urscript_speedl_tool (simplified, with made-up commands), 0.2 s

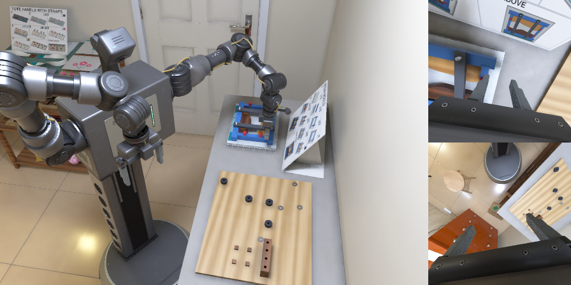R -215 787 748, 0 100 0, 70 0 71, 110. L 240 1173 1346, 0 100 1, -19 1 -98, 44. Base. Camera 1282, -1 67 74, 100 1 0

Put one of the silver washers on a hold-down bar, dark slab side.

right: speedl(in_tool([0.000, 0.000, 0.000, 0.00, 0.00, 0.00]), a=5)
right: rq_move(0)
left: speedl(in_tool([0.074, 0.280, -0.003, 0.00, 0.00, 0.00]), a=5)
left: rq_move(152)
set_base([0.000, 0.000, 0.00])
